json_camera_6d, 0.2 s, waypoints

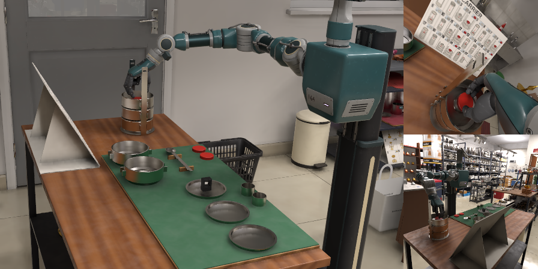R -247 -158 2106, -7 93 35, -95 4 -30, 27, tips 15 25 124, 24 67 126, 6 68 125, -10 40 66, -22 39 60. Base. Camera 737, 5 -94 -34
{"arm": {"position": [-0.247, -0.158, 2.106], "rotation": [0.293, 0.353, -0.889, -0.953, 0.039, -0.299], "gripper": 0.027, "thumb": [0.015, 0.025, 0.124], "index": [0.024, 0.067, 0.126], "middle": [0.006, 0.068, 0.125], "ring": [-0.010, 0.040, 0.066], "little": [-0.022, 0.039, 0.060]}, "base": [0.000, 0.000, 0.000]}

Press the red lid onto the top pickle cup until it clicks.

{"arm": {"position": [-0.247, -0.158, 2.106], "rotation": [0.294, 0.346, -0.891, -0.954, 0.044, -0.297], "gripper": 0.022, "thumb": [0.015, 0.029, 0.123], "index": [0.023, 0.063, 0.125], "middle": [0.006, 0.064, 0.125], "ring": [-0.010, 0.040, 0.066], "little": [-0.021, 0.039, 0.060]}, "base": [0.000, 0.001, 0.000]}
